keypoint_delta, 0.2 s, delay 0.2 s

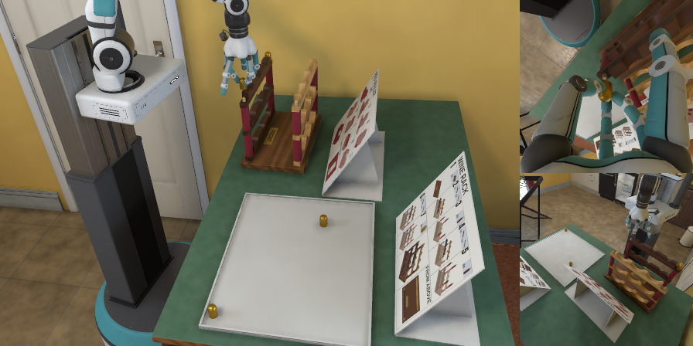R -103 709 1463, -1 100 -1, 94 0 -33, 17, tips 0 -17 145, 92 -30 144, 9 13 146, -10 14 146, -91 -30 145. Base. Camera 1043, -4 60 80, 100 7 0

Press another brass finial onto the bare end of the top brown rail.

R500501498513500495485500505t500531476i500500500m484476480r517475479l500500500
